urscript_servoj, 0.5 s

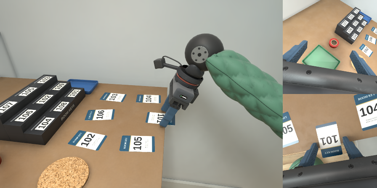R joints 2 4 -5 117 14 -97 -23, 651 -177 15, 33 21 -92, 54 -84 0, 64. L joints 49 70 -67 121 39 -38 -142, 745 320 210, 71 -34 -62, -46 -89 -4, 110. Torso joints 776. Camera 410 195 338, 58 -64 -50, -75 -67 -1
servoj([0.0265, 0.0636, -0.0807, 2.0419, 0.2516, -1.6897, -0.4042]) # right
rq_move(106) # right
servoj([0.8637, 1.2244, -1.1771, 2.1156, 0.6817, -0.6672, -2.4766]) # left
rq_move(0) # left
set_torso([0.776])

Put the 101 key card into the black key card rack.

servoj([-0.0151, 0.0791, -0.0706, 2.0549, 0.2624, -1.6677, -0.4142]) # right
servoj([0.8635, 1.2249, -1.1774, 2.1142, 0.6829, -0.6651, -2.4778]) # left
